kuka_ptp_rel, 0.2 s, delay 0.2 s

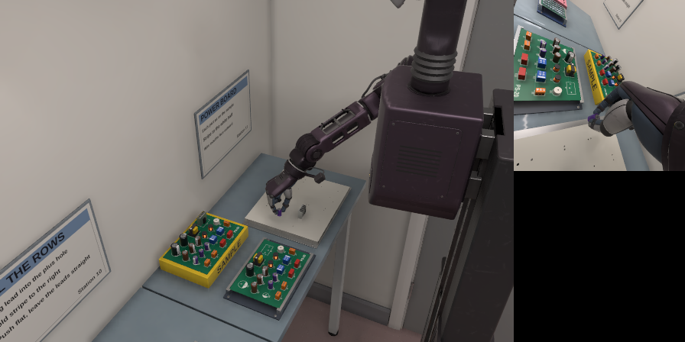R joints 15 63 -56 106 47 -29 4, 379 -219 892, 0 -1 -100, 77 64 -1, 3, tips 13 28 104, 14 48 105, 6 38 53, -9 36 47, -18 35 43. Torso joints 839. Base. Camera 63 790 1792, 29 -76 -59, -94 -33 -3

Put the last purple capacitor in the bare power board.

PTP_REL {A1 6.14, A2 -4.17, A3 -5.91, A4 -0.64, A5 7.72, A6 -3.57, A7 -13.12}
GRIP(0.5)
SET_torso({t1 -0.9})
